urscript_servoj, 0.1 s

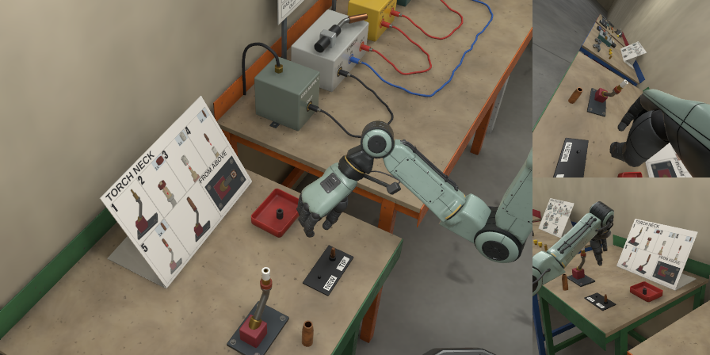R joints 0 1 120 32 -93 -53, 510 121 190, 14 1 -99, 48 88 8, 13, tips 19 33 148, 20 79 150, 8 52 90, -13 49 80. Torso joints 774. Camera 101 1042 1434, 35 -59 -73, -87 -50 -2
servoj([-0.0034, 0.0218, 2.1031, 0.5663, -1.6260, -0.9248])
rq_move(226)
set_thumb([0.019, 0.033, 0.148])
set_index([0.020, 0.079, 0.150])
set_middle([0.008, 0.052, 0.090])
set_ring([-0.013, 0.049, 0.080])
set_torso([0.774])

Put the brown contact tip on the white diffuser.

servoj([0.1061, -0.0056, 2.0199, 0.6131, -1.6216, -1.0085])
rq_move(225)
set_thumb([0.020, 0.033, 0.148])
